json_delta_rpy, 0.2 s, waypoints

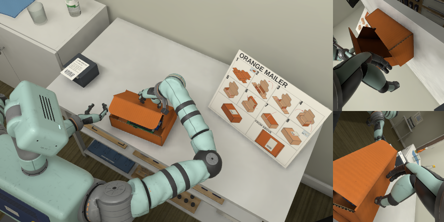R 537 -96 920, 14 1 -99, -5 100 0, 54, tips 13 6 104, 18 72 105, 3 72 105. L 460 114 859, 91 33 -24, -34 94 0, 33, tips 12 -16 104, 18 -63 105, 4 -61 105. Base. Camera -95 -485 1989, 49 25 -84, 45 -89 0

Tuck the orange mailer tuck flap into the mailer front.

{"right": {"position": {"x": 0.6, "y": 0.2, "z": -0.7}, "rotation": {"roll": -0.1, "pitch": 0.1, "yaw": 0.1}, "thumb": {"thumb_x": 0.1, "thumb_y": 0.0, "thumb_z": 0.0}, "index": {"index_x": 0.0, "index_y": 0.1, "index_z": 0.1}, "middle": {"middle_x": 0.0, "middle_y": 0.3, "middle_z": 0.0}}, "left": {"position": {"x": 34.6, "y": 18.4, "z": 20.3}, "rotation": {"roll": -6.0, "pitch": 17.5, "yaw": -2.2}, "thumb": {"thumb_x": 0.0, "thumb_y": -0.1, "thumb_z": 0.0}, "index": {"index_x": 0.2, "index_y": 0.1, "index_z": 0.0}, "middle": {"middle_x": 0.0, "middle_y": -0.4, "middle_z": 0.1}}}
